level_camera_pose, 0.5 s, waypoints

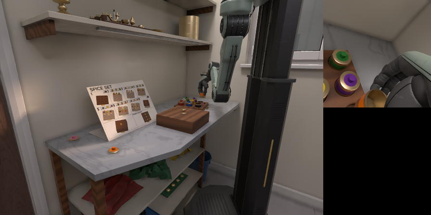R 362 285 1495, 0 100 0, -24 0 97, 44, tips 20 24 149, 31 86 150, 8 87 150, -14 51 67. Base. Camera 402, 0 27 96, 100 0 0
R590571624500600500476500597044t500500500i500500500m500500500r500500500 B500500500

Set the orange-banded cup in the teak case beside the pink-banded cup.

R590580624500600500474500596029t501512498i499494499m500494499 B500500501
